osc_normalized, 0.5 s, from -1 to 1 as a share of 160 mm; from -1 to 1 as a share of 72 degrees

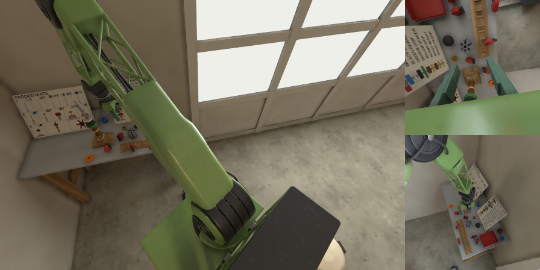R 872 -31 255, -4 -9 -99, -89 46 -1, 58. Base. Camera -7 143 1066, 43 -42 -80, -70 -71 0

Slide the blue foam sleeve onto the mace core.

[0.623, 0.145, -0.260, 0.188, -0.156, -0.301, -0.11, 0.000, 0.000, 0.000]
